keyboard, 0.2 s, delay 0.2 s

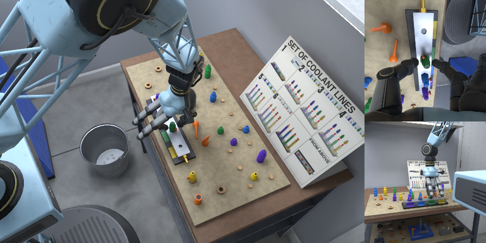R -31 873 574, -14 99 -6, -93 -15 -33, 32, tips 0 -29 175, 30 124 157, 0 27 178, -30 124 157. Base. Camera 957, 0 83 56, 100 0 0

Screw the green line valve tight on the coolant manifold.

> x6 thumb 0 4 0 middle 0 -5 0
